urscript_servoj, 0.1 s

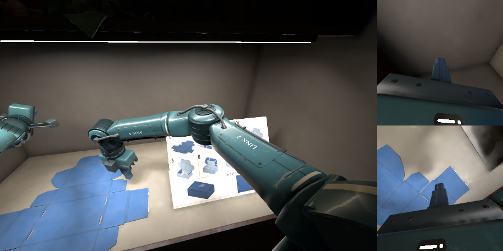R joints 92 9 -102 63 -90 86 -76, 561 -63 99, 5 -16 -99, -76 -65 7, 0. L joints 96 -14 131 29 0 -14 117, 856 188 302, 100 -5 -6, -3 38 -92, 0. Torso joints 471. Base. Head -32 29. Camera 107 -47 526, 75 -46 -48, -52 -85 0
servoj([1.6084, 0.1525, -1.7887, 1.1036, -1.5743, 1.4987, -1.3294]) # right
rq_move(255) # right
servoj([1.6812, -0.2419, 2.2925, 0.5063, 0.0026, -0.2513, 2.0474]) # left
rq_move(255) # left
set_torso([0.471])
set_base([0.000, 0.000, 0.0000])
set_head([-0.5513, 0.4980])

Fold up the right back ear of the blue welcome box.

servoj([1.6088, 0.1521, -1.7887, 1.1045, -1.5744, 1.4992, -1.3282]) # right
servoj([1.6831, -0.2431, 2.2931, 0.5112, 0.0019, -0.2542, 2.0482]) # left
set_base([0.003, -0.006, 0.0120])
